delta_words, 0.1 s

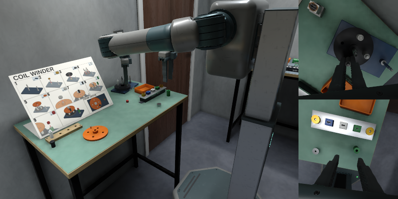R 97 388 1109, 0 100 0, 59 0 81, 48. L -167 450 1245, 0 100 0, -16 0 99, 12. Base. Camera 514, -1 43 90, 100 3 0

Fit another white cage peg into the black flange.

L down 3 tipaway 0 close 12 B500500500
